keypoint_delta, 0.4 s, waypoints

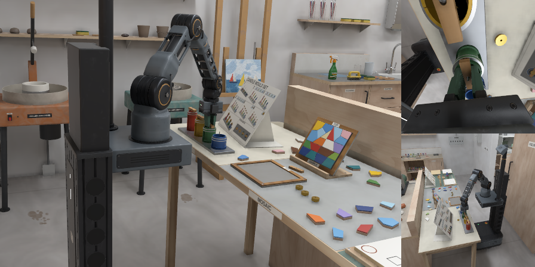R 68 479 1924, 0 100 -1, 91 0 40, 15. Base. Camera 1426, 1 27 96, 100 -5 0

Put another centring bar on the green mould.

R500501501490499494510500503 B500500500
